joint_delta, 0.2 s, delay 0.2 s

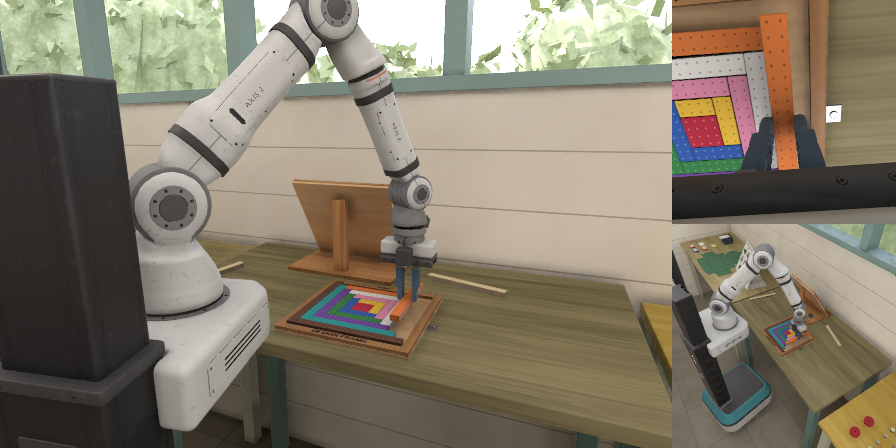R joints 48 38 117 0 25 -37, 370 -349 62, 0 0 -100, -20 -98 0, 19. Torso joints 565. Base. Camera -539 -412 440, 94 23 -24, 23 -97 -2

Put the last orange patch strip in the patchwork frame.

R505504495502501496481 B500500500
